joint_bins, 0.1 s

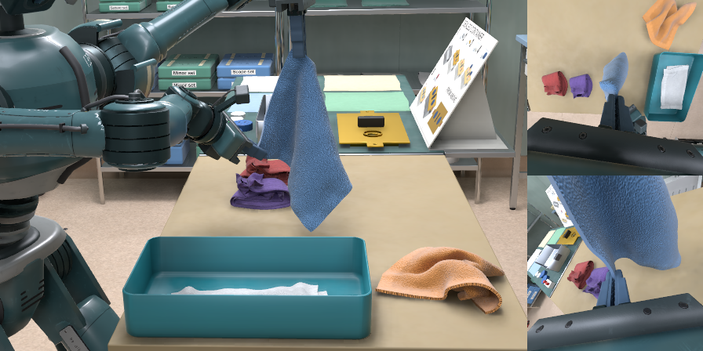R joints 91 -8 -97 106 -144 50 -85, 322 275 152, 34 77 -54, 75 -56 -34, 3. L joints 134 56 -101 99 117 -109 56, 402 287 340, 5 1 -100, 18 -98 0, 4. Torso joints 365. Base. Camera 912 -1008 576, -39 86 -32, 91 40 -3

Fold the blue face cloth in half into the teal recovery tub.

130 129 129 129 135 129 127 0 127 127 128 127 128 128 125 1 128 128 128 128
